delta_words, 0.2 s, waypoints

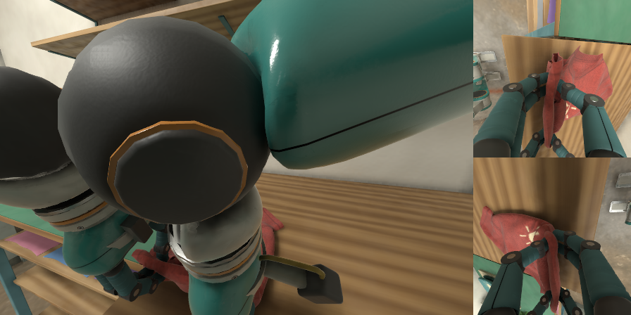R 6 221 154, 12 92 37, -27 39 -88, 0, tips 0 -8 144, 12 8 147, -12 8 147. L -124 221 196, 11 92 37, 27 -38 88, 2, tips 0 11 145, 12 -8 147, -12 -9 147. Base. Head 18 14. Camera 285, 0 24 97, 100 0 0

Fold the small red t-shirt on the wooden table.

R right 1 up 14 near 1 tipnear 3 tipleft 1t500524486i500477488m500480489 L left 1 up 14 near 1 tipnear 3 tipleft 1 close 2t500474485i500522488m500523488 B500500500
